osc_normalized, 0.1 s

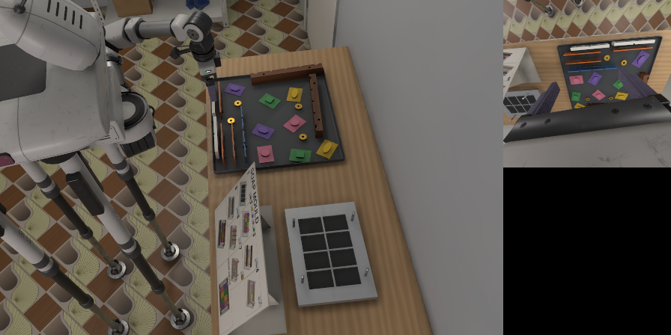R 484 185 312, 0 0 -100, 0 100 0, 110. Base. Camera 449 -867 1336, 7 56 -82, 97 -23 -7

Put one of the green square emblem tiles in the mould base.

[0.000, 0.000, 0.000, 0.000, 0.000, 0.000, -1.00, 0.009, -0.013, 0.000]
